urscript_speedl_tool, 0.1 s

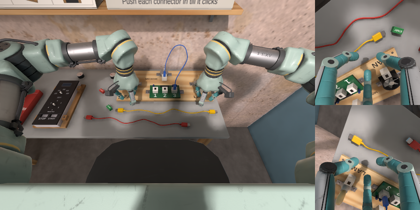R 209 442 347, 9 100 0, -100 9 1, 43, tips 0 -29 146, 26 15 146, -26 14 147. L -128 440 351, -9 100 0, -100 -9 1, 44, tips 0 30 146, 26 -14 147, -26 -15 147. Base. Head 0 54. Camera 520, 0 82 58, 100 0 0

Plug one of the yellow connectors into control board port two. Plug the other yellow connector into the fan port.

speedl(in_tool([0.018, -0.052, 0.035, 0.70, -0.01, -0.01]), a=5) # right
rq_move(177) # right
set_thumb([0.000, 0.000, 0.000]) # right
set_index([0.000, 0.000, 0.000]) # right
set_middle([0.000, 0.000, 0.000]) # right
speedl(in_tool([0.012, 0.043, 0.036, -0.70, -0.03, -0.01]), a=5) # left
rq_move(178) # left
set_thumb([0.000, 0.000, 0.000]) # left
set_index([0.000, 0.000, 0.000]) # left
set_middle([0.000, 0.000, 0.000]) # left
set_base([0.000, 0.000, 0.00])
set_head([0.00, 0.00])
